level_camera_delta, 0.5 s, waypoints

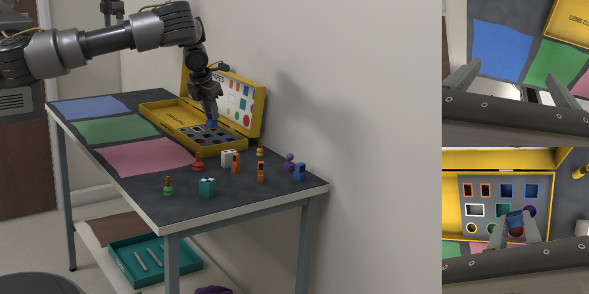R -19 526 1632, 24 94 23, 69 0 -72, 25. L -394 343 2039, 0 100 0, 53 0 -85, 110. Base. Camera 1436, 1 36 93, 100 -2 0

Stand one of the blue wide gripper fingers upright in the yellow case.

R527514546500527500496 L500500500 B500500500
